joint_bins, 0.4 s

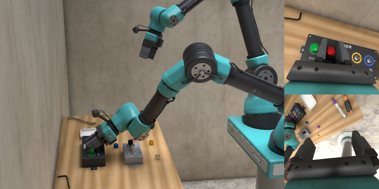R joints -5 5 119 -25 38 -131, 522 -323 319, 36 9 -93, -45 -85 -26, 94. L joints -8 59 96 -146 36 -40, 815 49 67, 83 3 -56, 4 -100 0, 25. Camera 893 1760 839, -16 -94 -32, -99 17 -1

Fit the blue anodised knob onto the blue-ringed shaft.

128 128 128 128 128 128 255 126 124 132 131 128 126 92
